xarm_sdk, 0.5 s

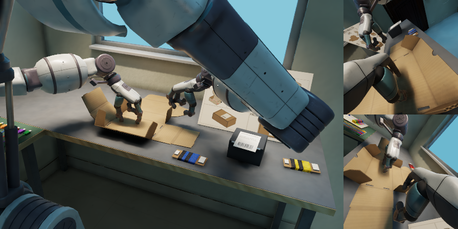R 647 -149 82, 5 9 -99, 42 90 10, 27, tips 24 25 133, 25 91 135, 8 54 93. L 600 63 23, 1 0 -100, -12 99 0, 32, tips 22 -22 153, 21 -94 154, 9 -55 82. Base. Camera -349 -413 575, 86 26 -44, 31 -95 5
right.set_servo_cartesian([647.2, -148.9, 81.9, 174.0, 0.3, 155.2])
right.set_gripper_position(190)
right.move_thumb(24.0, 25.4, 132.9)
right.move_index(24.9, 90.5, 134.7)
right.move_middle(8.4, 54.1, 92.9)
left.set_servo_cartesian([599.9, 63.0, 22.8, -179.9, 0.7, -173.2])
left.set_gripper_position(229)
left.move_thumb(21.6, -22.1, 153.0)
left.move_index(21.5, -94.2, 154.0)
left.move_middle(8.5, -54.7, 82.1)
base.move(0.0, 0.0, 0.0)

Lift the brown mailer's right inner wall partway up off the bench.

right.set_servo_cartesian([598.1, -228.7, 43.8, 174.2, -0.5, 163.6])
right.set_gripper_position(192)
right.move_thumb(24.1, 25.4, 132.9)
right.move_index(24.9, 90.7, 134.8)
right.move_middle(8.4, 54.1, 93.0)
left.set_servo_cartesian([596.8, 64.5, 3.0, -179.7, 0.3, -173.5])
left.set_gripper_position(122)
left.move_thumb(21.7, -27.1, 152.9)
left.move_index(22.4, -90.2, 154.0)
left.move_middle(8.5, -54.7, 82.3)
base.move(0.0, 0.1, 0.0)
